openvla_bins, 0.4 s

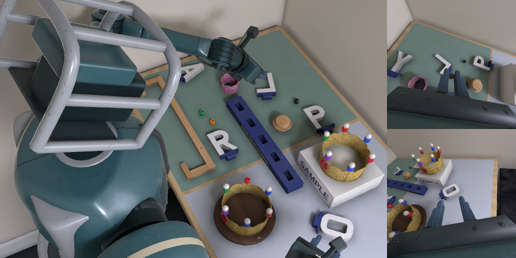R 292 257 1059, 49 -16 86, 80 48 -36, 36. L 190 -161 1382, 58 15 80, 54 67 -51, 13. Base. Camera 1145, -1 -60 -80

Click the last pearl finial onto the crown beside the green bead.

128 128 128 128 128 128 84 128 172 86 128 161 172 0 128 128 128
